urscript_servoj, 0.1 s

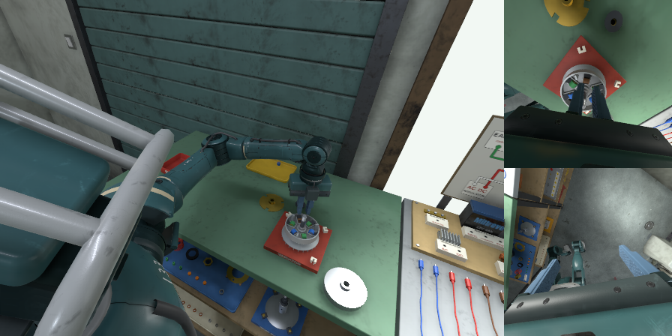R joints -15 134 38 94 -46 101 -151, 384 -318 321, 0 0 -100, 0 -100 0, 110. L joints 87 59 -73 96 90 -104 117, 473 327 111, 0 -1 -100, 99 -17 0, 16. Torso joints 332. Base. Camera 202 -155 633, 17 80 -58, 98 -18 4
servoj([-0.2536, 2.3310, 0.6637, 1.6375, -0.8045, 1.7615, -2.6384]) # right
rq_move(0) # right
servoj([1.5165, 1.0282, -1.2718, 1.6679, 1.5718, -1.8179, 2.0381]) # left
rq_move(218) # left
set_torso([0.332])
set_base([0.000, 0.000, 0.0000])

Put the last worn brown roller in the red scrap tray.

servoj([1.4676, 1.0388, -1.2827, 1.6846, 1.5449, -1.7674, 2.0467]) # left
set_base([0.000, 0.000, 0.0003])
